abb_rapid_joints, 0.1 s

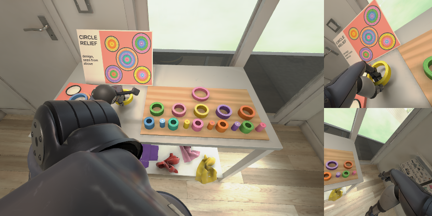R joints 91 34 -64 117 -115 105 -108, 498 -101 348, 0 0 -100, 100 0 0, 96, tips 15 -12 123, 21 106 124, 4 106 125, -13 107 122, -28 104 102. L joints -36 17 47 137 14 -80 39, 249 529 77, 7 8 -99, -51 -86 -10, 7, tips 15 -36 124, 24 -56 126, 7 -59 125, -10 -43 56, -22 -42 51. Torso joints 705. Base. Head 49 52. Camera 99 57 609, 40 47 -79, 75 -66 0
T_ROB_R: MoveAbsJ [90.9,34.5,-64.2,117.0,-115.1,105.5,-107.7], vmax, fine, tool0;
T_ROB_R: g_MoveTo 96.0;
T_ROB_R: Set_thumb [15.0,-11.9,123.1];
T_ROB_R: Set_index [21.1,105.6,124.2];
T_ROB_R: Set_middle [4.0,106.2,125.3];
T_ROB_R: Set_ring [-12.5,106.7,121.6];
T_ROB_R: Set_little [-28.2,104.3,102.2];
T_ROB_L: MoveAbsJ [-36.0,16.8,47.5,137.1,13.6,-80.3,38.7], vmax, fine, tool0;
T_ROB_L: g_MoveTo 7.1;
T_ROB_L: Set_thumb [14.9,-35.5,124.1];
T_ROB_L: Set_index [23.9,-56.5,125.7];
T_ROB_L: Set_middle [6.6,-58.8,124.9];
T_ROB_L: Set_ring [-10.0,-43.0,56.0];
T_ROB_L: Set_little [-21.7,-41.6,51.0];
Set_torso [704.7];
Set_base [0.0,0.0,0.0];
Set_head [49.0,51.9];

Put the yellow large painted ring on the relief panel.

T_ROB_R: MoveAbsJ [90.8,34.5,-64.3,117.1,-115.3,105.4,-107.6], vmax, fine, tool0;
T_ROB_L: MoveAbsJ [-40.9,12.0,52.3,138.5,12.4,-79.4,42.1], vmax, fine, tool0;
T_ROB_L: g_MoveTo 0.0;
T_ROB_L: Set_thumb [17.0,-52.1,118.2];
T_ROB_L: Set_index [22.1,-47.4,122.5];
T_ROB_L: Set_middle [5.6,-51.4,121.8];
T_ROB_L: Set_ring [-10.3,-42.4,56.2];
T_ROB_L: Set_little [-21.0,-40.7,51.6];
Set_torso [706.1];
